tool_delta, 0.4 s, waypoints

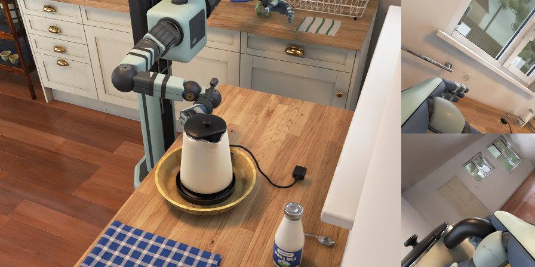R -39 768 1046, 25 -12 -96, -97 -3 -25, 14, tips 13 5 105, 16 31 58, 5 31 55, -10 30 51. L 277 682 1643, -32 10 -94, -95 -5 32, 81, tips 13 10 103, 18 -89 104, 3 -89 105, -11 -90 102. Camera 951, -2 61 79, 100 3 0

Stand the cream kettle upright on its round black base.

R502494496500502500504t500500500i501502494m500505496r500505495 L500500500500500500500
